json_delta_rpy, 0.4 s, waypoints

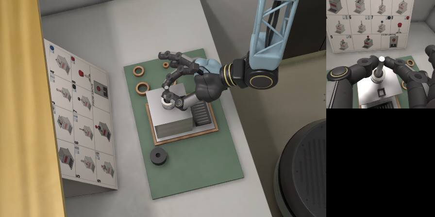R 763 9 229, 86 -2 -51, 1 -100 6, 6, tips 0 -15 174, 30 95 176, 0 14 177, -30 95 176. Camera 670 555 1307, 9 -41 -91, -100 -6 -7

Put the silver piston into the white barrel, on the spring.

{"arm": {"position": {"x": -0.3, "y": 0.6, "z": -31.9}, "rotation": {"roll": 0.0, "pitch": 0.7, "yaw": 0.0}, "grip": 0.00, "thumb": {"thumb_x": 0.0, "thumb_y": 27.5, "thumb_z": -14.9}, "index": {"index_x": 0.0, "index_y": 0.1, "index_z": -0.1}, "middle": {"middle_x": 0.0, "middle_y": -42.8, "middle_z": -27.1}, "ring": {"ring_x": 0.0, "ring_y": 0.1, "ring_z": -0.3}}}
